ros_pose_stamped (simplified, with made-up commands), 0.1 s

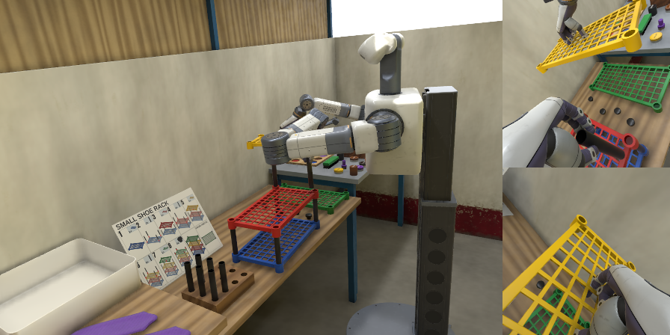R 550 -449 352, 0 0 -100, 100 1 0, 33, tips 16 11 124, 15 74 124, 6 45 63, -10 43 56, -22 42 51. L 385 -139 347, 0 0 -100, -68 73 0, 14, tips 15 -31 124, 24 -61 125, 6 -59 125, -10 -42 56, -22 -41 51. Base. Camera 50 1474 848, 33 -89 -30, -94 -32 -10
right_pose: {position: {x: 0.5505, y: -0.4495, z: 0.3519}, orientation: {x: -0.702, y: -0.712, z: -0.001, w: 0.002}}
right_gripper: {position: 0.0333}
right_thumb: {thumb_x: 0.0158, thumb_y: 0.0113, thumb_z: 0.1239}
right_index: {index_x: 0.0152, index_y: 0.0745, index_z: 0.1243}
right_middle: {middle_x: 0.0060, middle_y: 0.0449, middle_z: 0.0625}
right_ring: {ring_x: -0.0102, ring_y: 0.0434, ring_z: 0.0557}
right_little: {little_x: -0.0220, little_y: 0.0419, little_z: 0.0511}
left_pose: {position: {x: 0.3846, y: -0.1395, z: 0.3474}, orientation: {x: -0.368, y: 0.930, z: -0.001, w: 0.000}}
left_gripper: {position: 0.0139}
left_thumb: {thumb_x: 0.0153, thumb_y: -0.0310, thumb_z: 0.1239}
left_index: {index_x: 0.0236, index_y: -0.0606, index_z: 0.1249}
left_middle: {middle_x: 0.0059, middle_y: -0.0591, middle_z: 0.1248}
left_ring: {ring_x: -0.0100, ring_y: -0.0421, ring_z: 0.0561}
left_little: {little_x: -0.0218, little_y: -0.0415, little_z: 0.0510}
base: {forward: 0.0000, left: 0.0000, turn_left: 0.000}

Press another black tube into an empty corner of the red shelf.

right_pose: {position: {x: 0.5501, y: -0.4494, z: 0.3527}, orientation: {x: -0.702, y: -0.712, z: -0.001, w: 0.003}}
right_gripper: {position: 0.0184}
right_thumb: {thumb_x: 0.0148, thumb_y: 0.0283, thumb_z: 0.1219}
right_index: {index_x: 0.0167, index_y: 0.0596, index_z: 0.1217}
right_middle: {middle_x: 0.0061, middle_y: 0.0449, middle_z: 0.0624}
right_ring: {ring_x: -0.0103, ring_y: 0.0437, ring_z: 0.0554}
right_little: {little_x: -0.0214, little_y: 0.0413, little_z: 0.0513}
left_pose: {position: {x: 0.3727, y: -0.1715, z: 0.3424}, orientation: {x: -0.376, y: 0.926, z: -0.001, w: 0.000}}
left_gripper: {position: 0.0001}
left_thumb: {thumb_x: 0.0163, thumb_y: -0.0460, thumb_z: 0.1190}
left_index: {index_x: 0.0223, index_y: -0.0526, index_z: 0.1221}
left_middle: {middle_x: 0.0057, middle_y: -0.0522, middle_z: 0.1218}
left_ring: {ring_x: -0.0105, ring_y: -0.0416, ring_z: 0.0566}
left_little: {little_x: -0.0213, little_y: -0.0413, little_z: 0.0514}
